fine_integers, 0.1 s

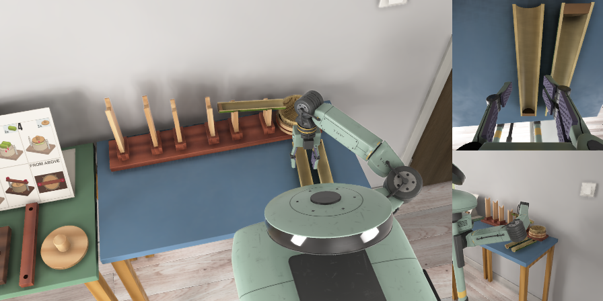R 602 -138 57, -17 3 -98, -14 -99 -1, 58. Base. Camera -281 249 1341, 61 -8 -79, -19 -98 -5
60238,-13797,5728,-31048,2152,2736,5837,0,0,0

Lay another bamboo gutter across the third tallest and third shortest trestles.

60278,-13886,4658,-31048,2164,2739,5838,-10,3,0
